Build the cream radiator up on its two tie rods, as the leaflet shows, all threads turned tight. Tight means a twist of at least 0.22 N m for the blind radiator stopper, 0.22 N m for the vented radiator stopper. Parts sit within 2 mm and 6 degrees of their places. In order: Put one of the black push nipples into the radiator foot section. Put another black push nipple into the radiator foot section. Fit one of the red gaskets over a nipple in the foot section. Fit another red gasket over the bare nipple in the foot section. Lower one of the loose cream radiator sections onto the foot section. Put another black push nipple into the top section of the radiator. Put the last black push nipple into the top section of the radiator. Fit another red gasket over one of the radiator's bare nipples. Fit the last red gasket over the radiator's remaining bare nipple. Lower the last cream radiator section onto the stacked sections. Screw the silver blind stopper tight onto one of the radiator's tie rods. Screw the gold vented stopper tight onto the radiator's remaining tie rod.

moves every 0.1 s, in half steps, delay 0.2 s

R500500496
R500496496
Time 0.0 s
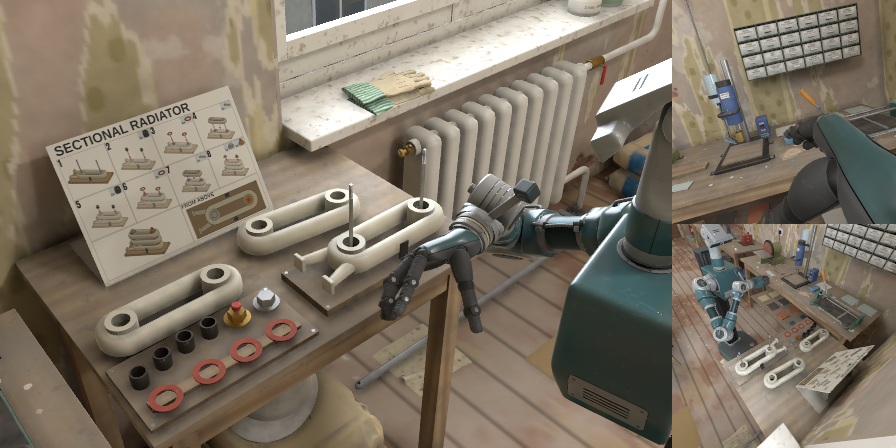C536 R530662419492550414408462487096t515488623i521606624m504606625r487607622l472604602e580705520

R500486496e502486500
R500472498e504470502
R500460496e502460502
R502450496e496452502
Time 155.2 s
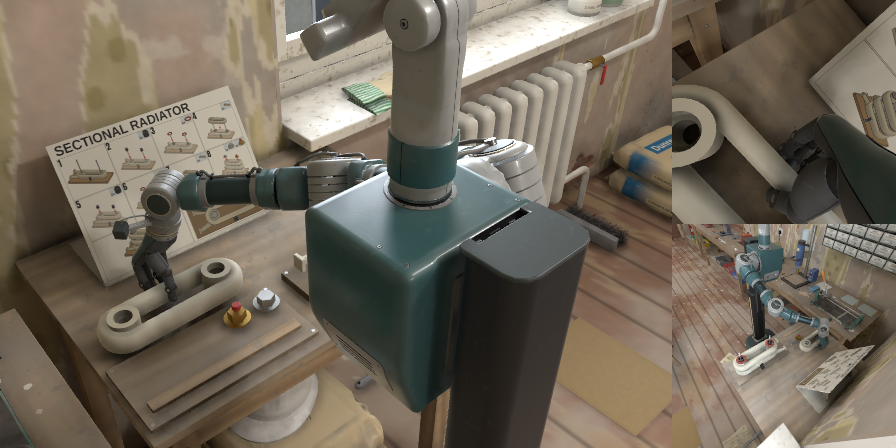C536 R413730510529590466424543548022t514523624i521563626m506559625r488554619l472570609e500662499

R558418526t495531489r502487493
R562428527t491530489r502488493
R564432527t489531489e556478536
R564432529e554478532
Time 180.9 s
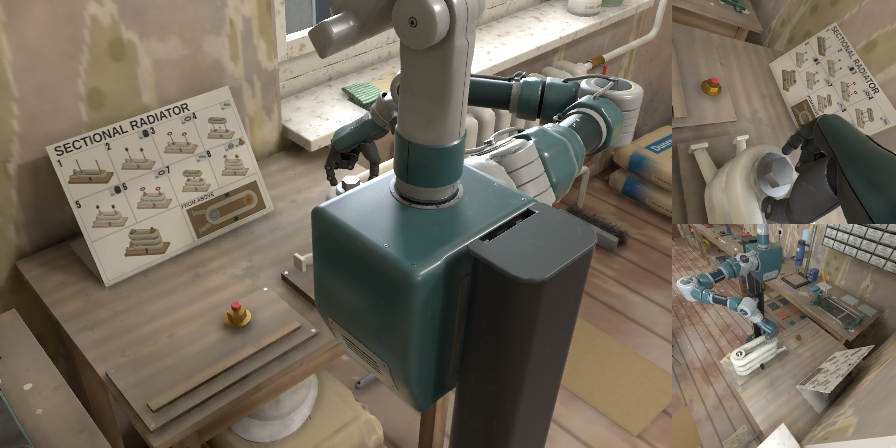C536 R506684535500600500401500513035t515513624i515582626m506544574r490540566l479539560e606634506

R534500525i500497500
R538500501
R530498470
R516498449
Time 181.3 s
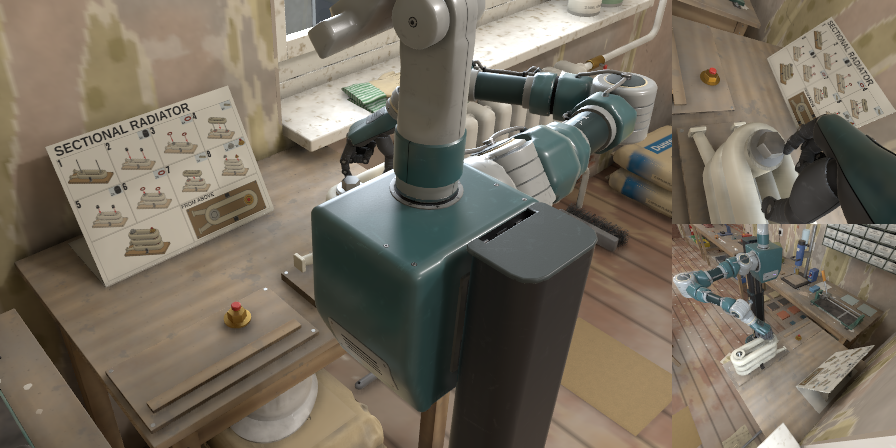C536 R513684540500600500401500513035t515513624i515582626m506544574r490540566l479539560e610631503

R494500439
R472500440
R457502463i502507500
R452502495i501508500
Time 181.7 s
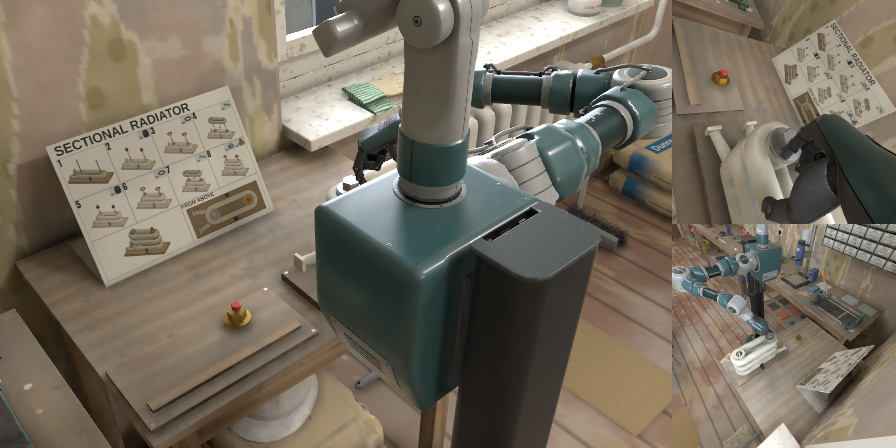C536 R517683532500600500401499514031t515513624i515575625m506544574r490540566l479539560e615626498

R464500525i500506500
R483500545i499501500
R504498550i499499500
R521498544i499497500
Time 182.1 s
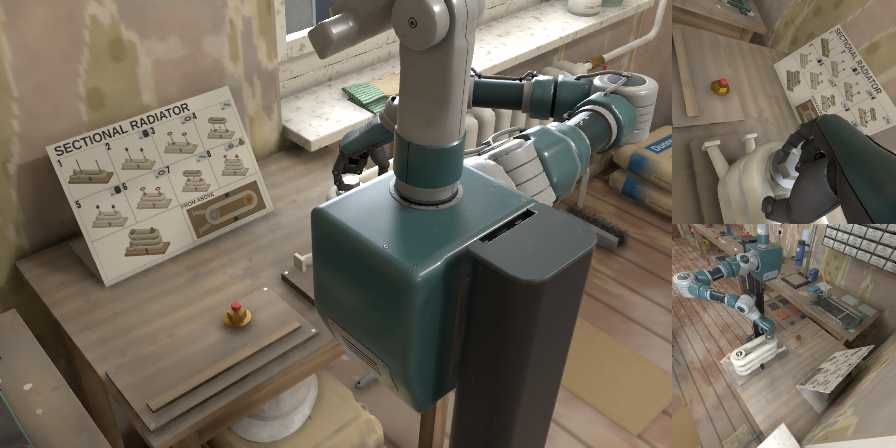C536 R508684532500600500401500513035t515513624i516583625m506544574r490540566l479539560e610631503

R534498523
R538498499
R530498470
R516500451
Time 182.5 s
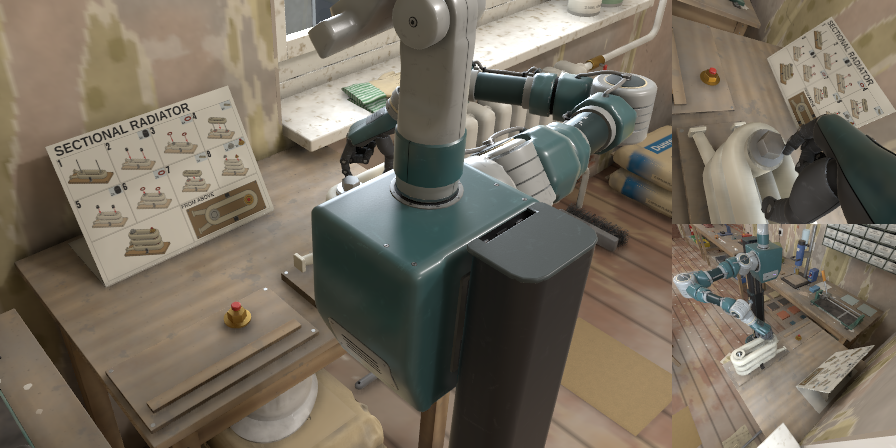C536 R513684540500600500401500513035t515513624i515581625m506544574r490540566l479539560e610631503

R494500441i501500500
R472502438i502503500
R457502461i502508501
R454502495i501509501
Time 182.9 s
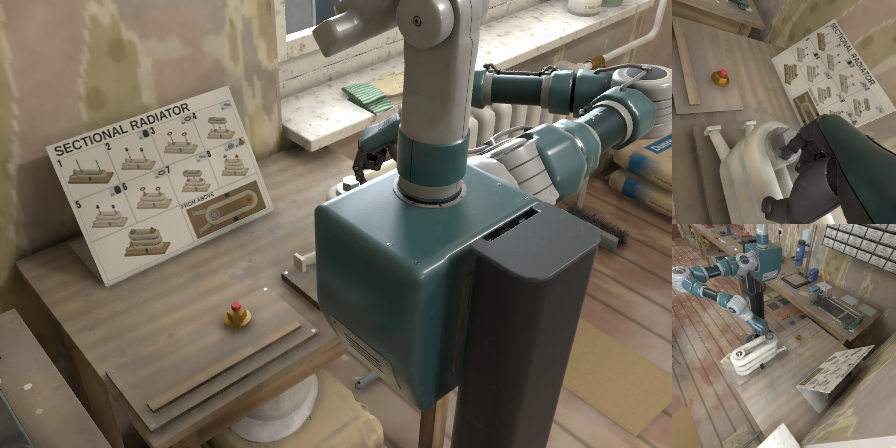C536 R517683532499600500401499514031t515513624i514574625m506544574r490540566l479539560e615626498

R466500526i500506500
R483500545i499500500
R502498550
R521498544i499497500
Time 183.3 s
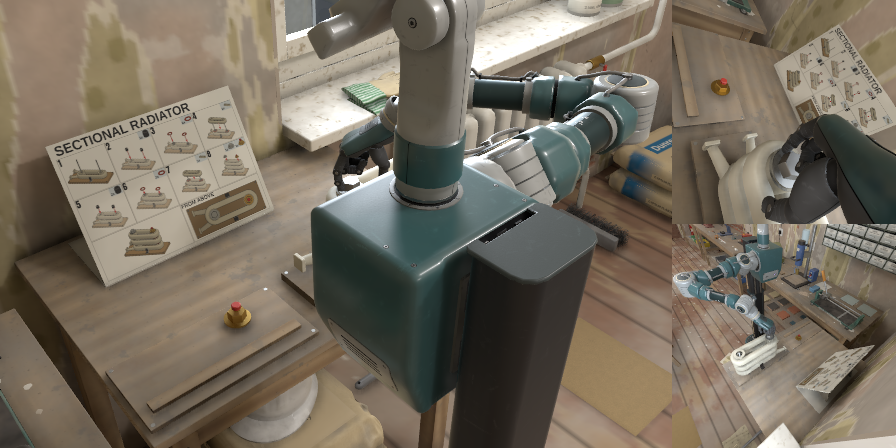C536 R509684532500600500401500513036t515513624i516584626m506544574r490540566l479539560e610631503

R534498523i500495500
R538498499i500498500
R528498470
R516500451
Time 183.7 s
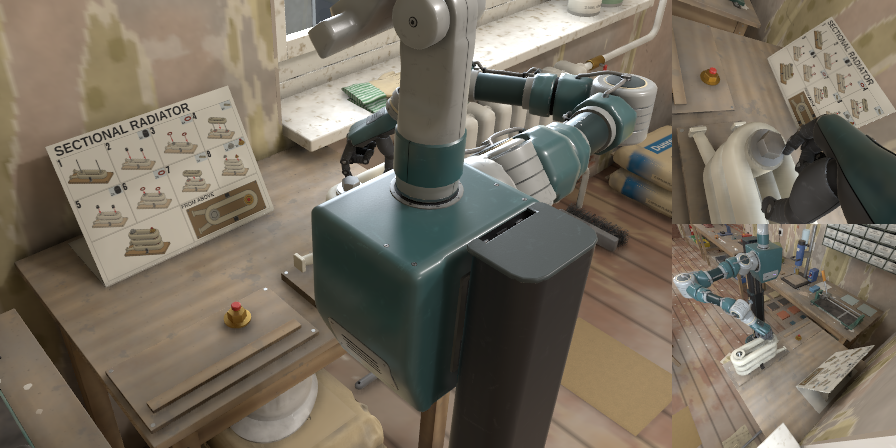C536 R514684540500600500401500513035t515513624i515581626m506544574r490540566l479539560e610631503

R494500441i501500500
R474502438i502503500
R459502461i502508500
R452502493i501509500
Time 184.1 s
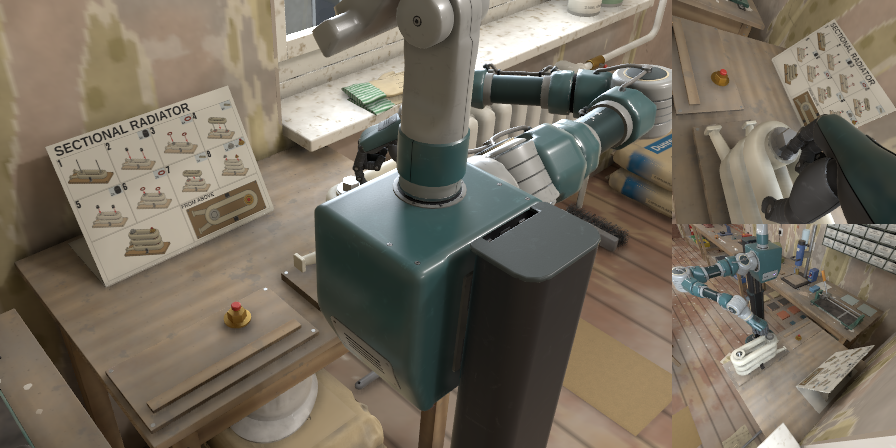C536 R517684532499600500401499514031t515513624i514574625m506544574r490540566l479539560e615626498

R464502525i500506500
R477500542i499501500
R476498530i499498500
R469498510
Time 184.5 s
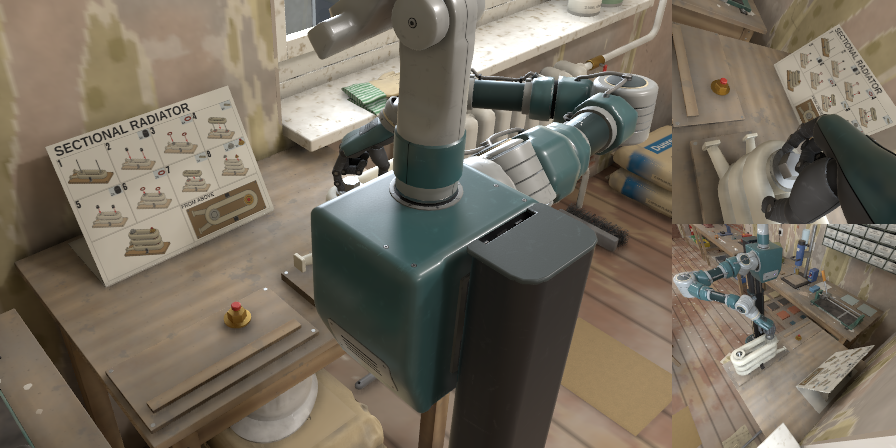C536 R509684532500600500401500513036t515513624i516584625m506544574r490540566l479539560e610631503

R476498498
hold
hold
hold
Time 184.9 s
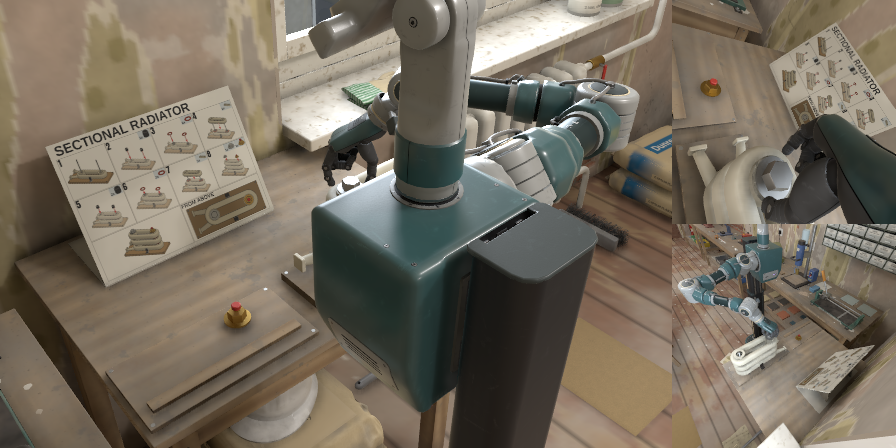C536 R504684535500600500401500513035t515513624i515582625m506544574r490540566l479539560e605636507

Rt500505500i500495500
R500500498
Ri500495500
Rt500504500i500495500
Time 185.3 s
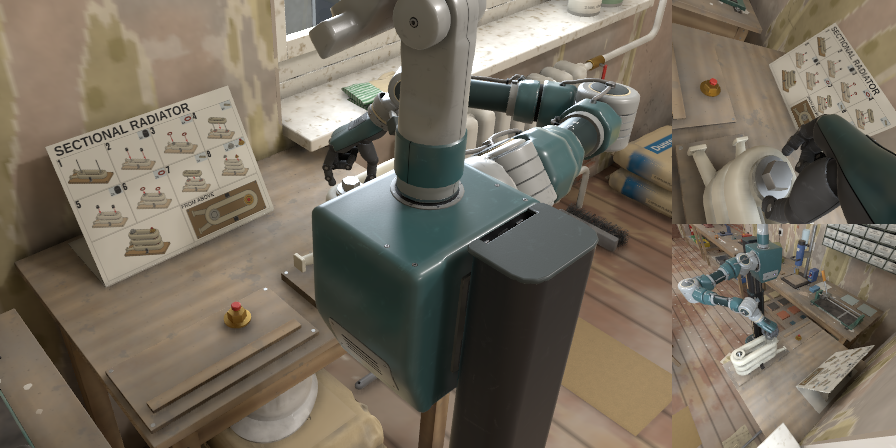C536 R504684535500600500401500513031t515515624i515579625m506544574r490540566l479539560e605636507

Rt500504500i500495500
Ri500495500
Rt500504500i500495500
Rt500504500i500495500
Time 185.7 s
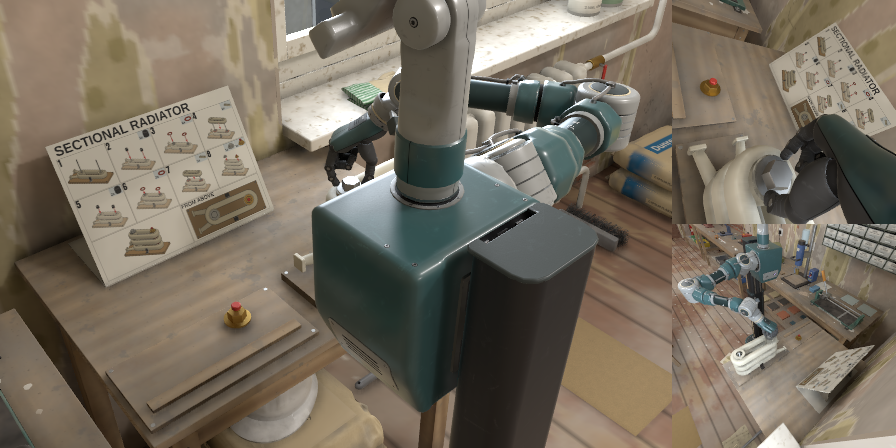C536 R504684536500600500401500513023t515520624i515573625m506544574r490540566l479539560e605636507

Rt500504500i500495500
Rt500499500i500498500
Rt501513497i501488497m500500499r500500499l500500499
Rt503527492i504475491m500500497r500500497l500500497
Rt504537486i506466485l501500497
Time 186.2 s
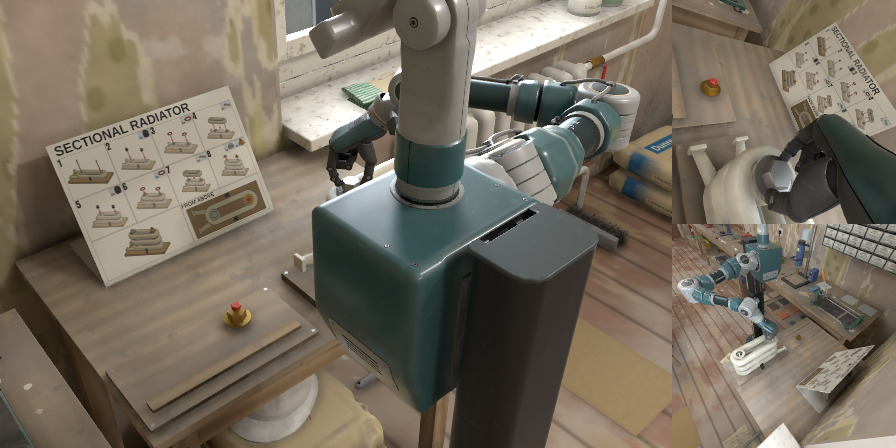C536 R504684536500600500401500513020t515521625i515569626m506544574r490540566l479539560e605636507

Rm500500497r500500497
R500498496500512500500t504536486i505467485m500500497r500500497l501501497
R500498498500532500500m500500497
R498498498500546500500t503532488i505470487m500500497r500500497l500500498
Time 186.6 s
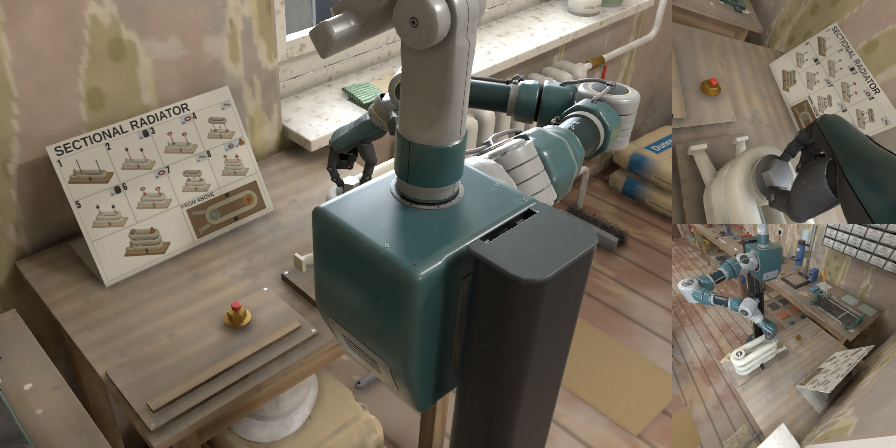C536 R504684536500600500401500513015t515525624i515566625m506544571r490540562l479539557e605636507

R498498496500552500500t503524493i502477492m500500497r500500497l500500498
R498498496502554500500t503518496i501483495m500500497l500500498
R498498498502554500500t505521494i502479493m500500497r500501497l500501498e498498504
R500498498500554500500t506526492i503476491m500500497l500501498
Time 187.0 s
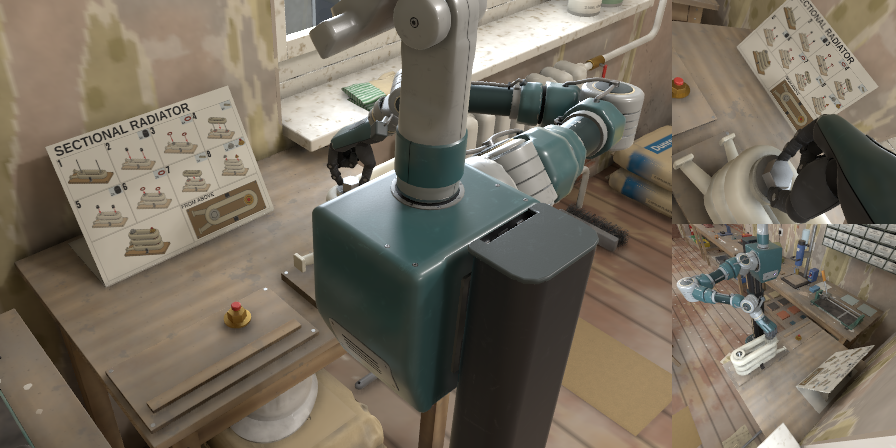C536 R504684535500600500411500545016t513524624i516567625m507544567r490540559l479540554e606635506

R500498498500554500500t508530490i504473489
R500498498500554500500t509533488i504469487m500501498r499502499l500501499
R498498496500554500500t511536486i503467485
R496498496500554500500
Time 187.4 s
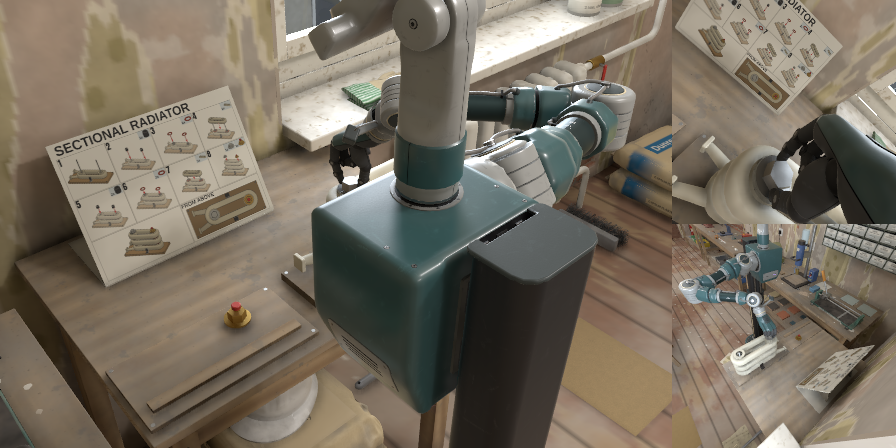C536 R505684536500600501434500575015t511524624i521566625m507544564r491541556l479541551e604636508

R498498496500554500500t512536486
R500498496500552500500i504468486r500501500
R500498496500552500500
R500498496500546500500t515536486
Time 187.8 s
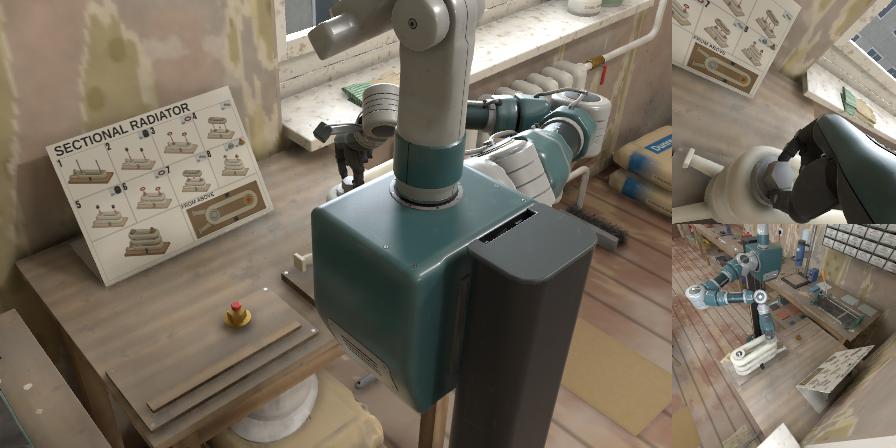C536 R504684536500600500467500594016t510524624i516566625m507545563r490542556l478542551e597642512

R500498496500534500500
R500498496500488500500t519536485
hold
hold
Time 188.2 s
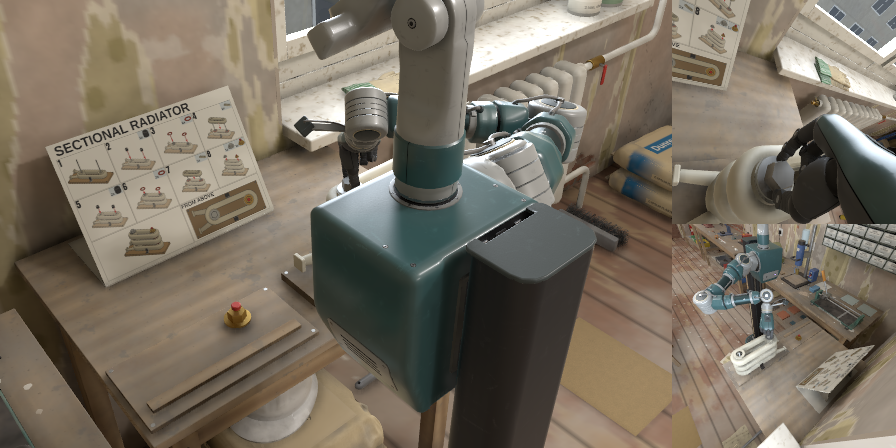C536 R504684536500600500492500600015t507525623i518566625m507545563r490543556l478542551e589647515

hold
Rt517536485i503467485
Rt511523493i501478492
Rt502504499i500496499
R498496496t500499500i501501500
Ri500501500
Rt501499500i500501500
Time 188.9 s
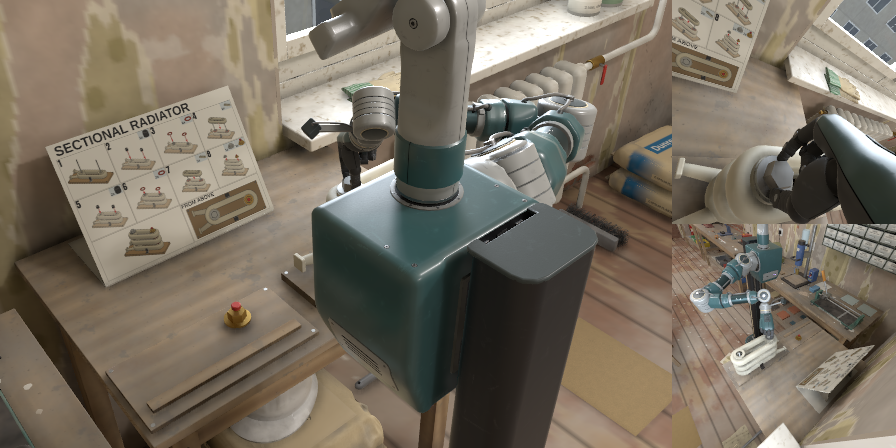C536 R504684536500600500481500598016t510524624i518567625m507545563r490543556l478542551e592645514

R500496498t501498500i500502500
R500490498t503492500i500508500m500499503r500498502l500499502
R500482498t505491500i498510500m500499506r500497504l501497503
R493474491t504495501i498506500m500500507r500498507l501498505
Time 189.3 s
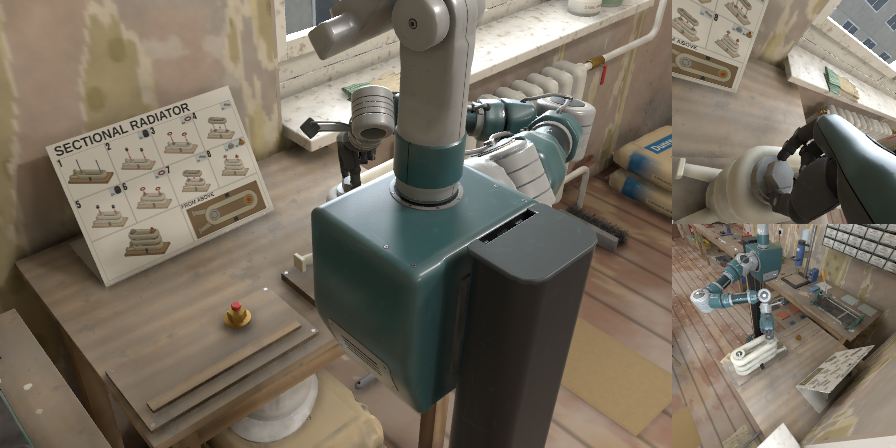C536 R504684535499600500482500598020t510522624i518570626m507545563r490543556l478542551e592645514

R477466480i498501500m500500506l500499503
R456472467t501502501m500500505r500500504l500500502
R437500455t501502500i499499500m500499504l500500502
R428530449r500500502
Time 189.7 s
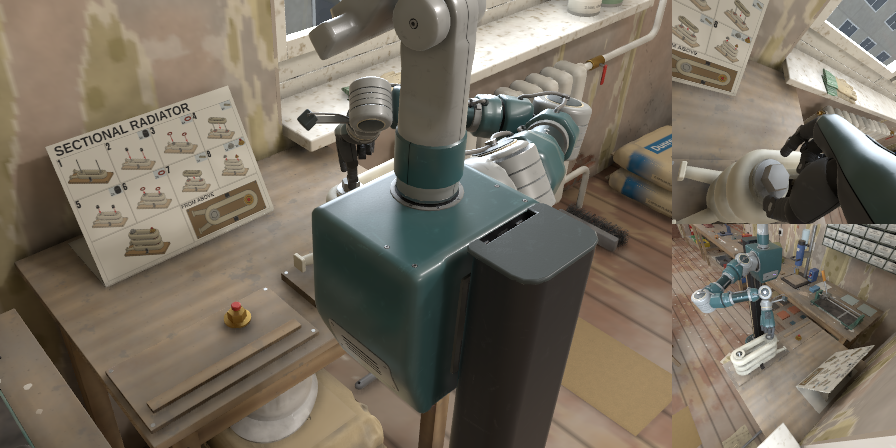C536 R502679534499600500482500598031t514515624i516578626m507544570r490540562l479539556e589645515

R430552447r500500502e423542510
R433560449500498500500l501500502
R435562451500498500500r500500501
R433564451
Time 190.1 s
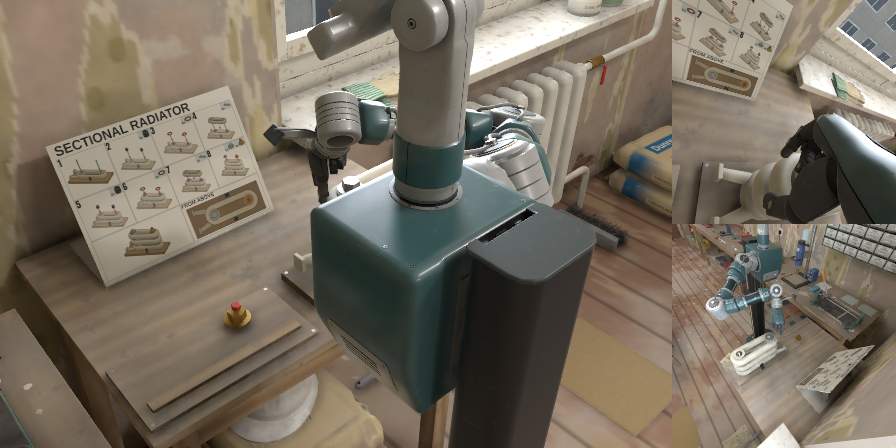C536 R488683524500600500482500598028t515517624i515577626m507543574r490540565l478539558e572653519

R433562451
R433562451500498500500
R433562451e433536481
R433562451e433534479
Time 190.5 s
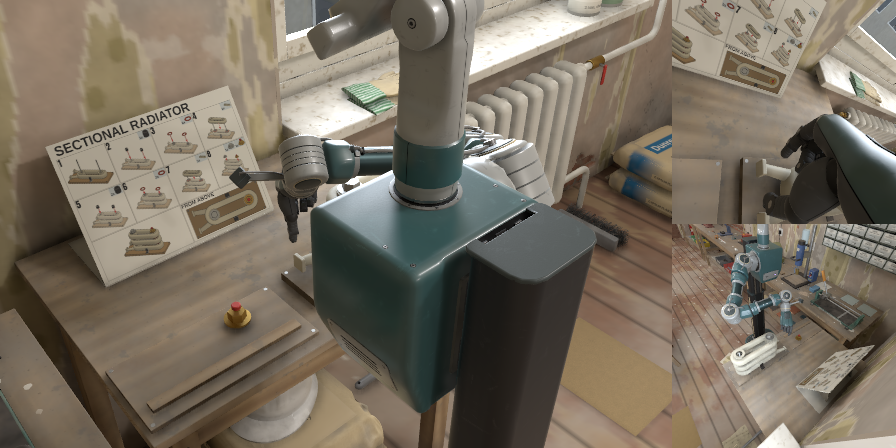C536 R474697514500600500481500598028t515517624i515577626m507543574r490540566l479539559e556664517

R433562451e434534475
R437560453500498500500
R443552458
R452544464
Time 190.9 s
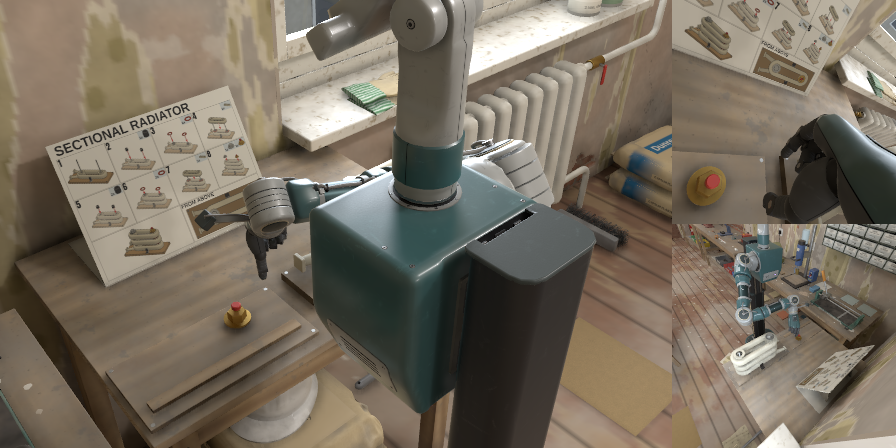C536 R460710504500600500480500598028t515517624i515577626m507543574r490540566l479539559e541672512

R466532473
R479520482
R491508489
R498502496
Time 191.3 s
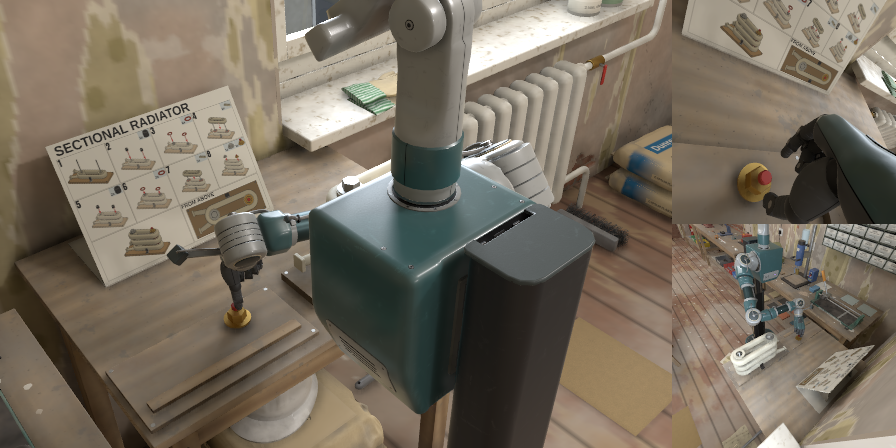C536 R450720497501600500480500598028t515517624i515577626m507543574r490540566l479539559e531677506

hold
hold
R500512500500496500500
R502524504500494500500
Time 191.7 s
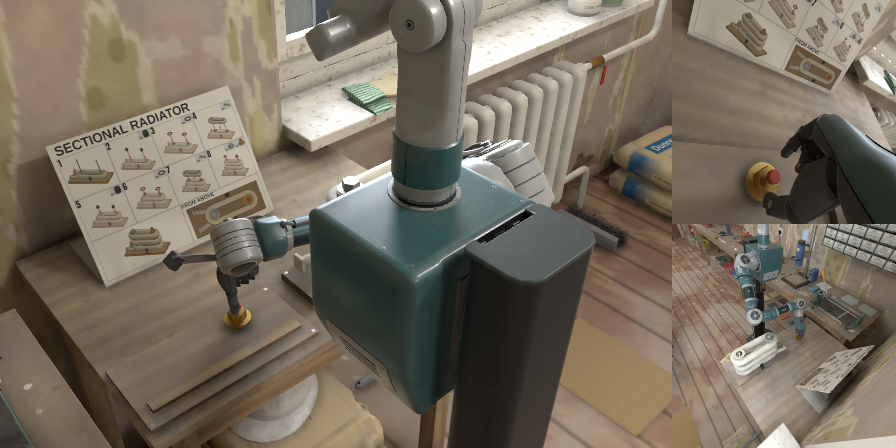C536 R449721496500600500480500598028t515517624i515577626m507543574r490540566l479539559e530678506

R504532504500494500500
R504532504e510502501
R502532502
R500526498
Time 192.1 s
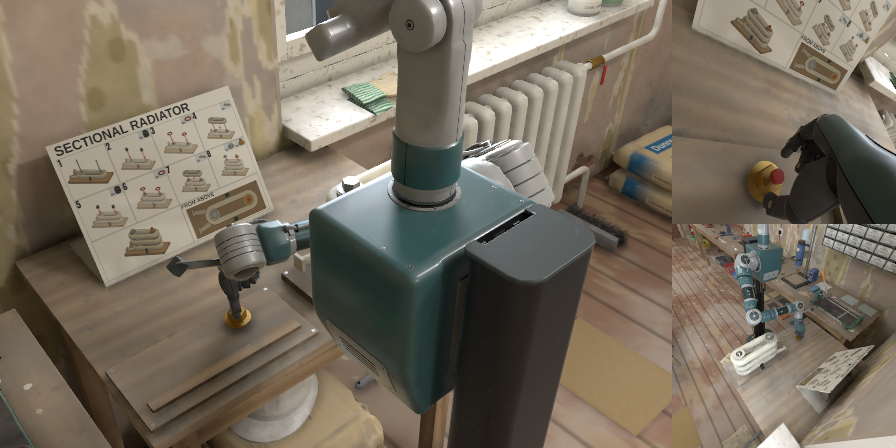C536 R449725497500600500476500597028t515517624i515577626m507543574r490540566l479539559e532679505

R498516496
hold
hold
hold
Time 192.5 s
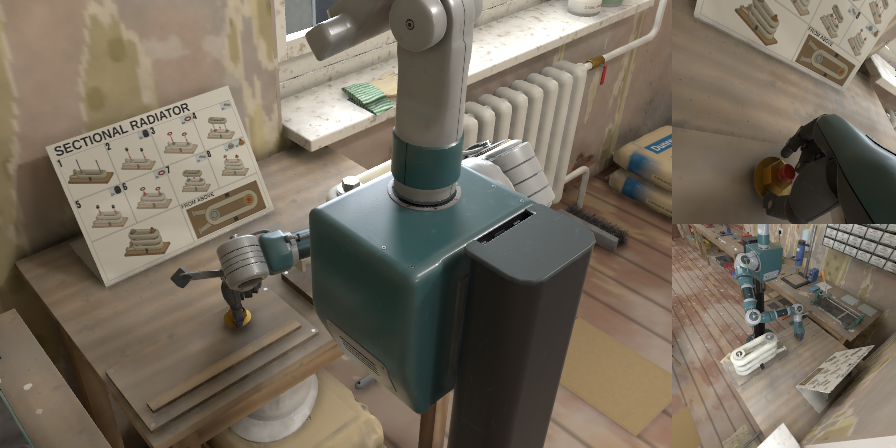C536 R450731498500600500476500597028t515517624i515577626m507543574r490540566l479539559e533680505

hold
hold
hold
R500498500
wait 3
Rt500505500i500495500
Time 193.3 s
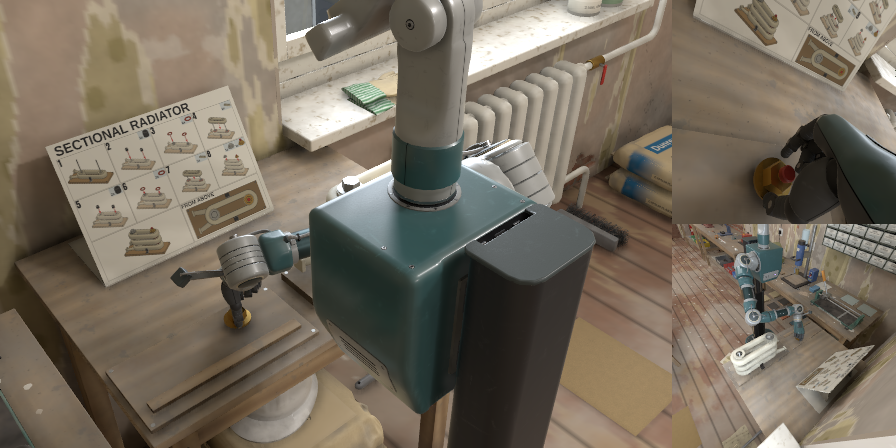C536 R450731498500600500476500597028t515517624i515577626m507543574r490540566l479539559e533679505

hold
Rt500505500i500494500
Rt500499500i500494500
Rt500499500i500494500
Ri500494500
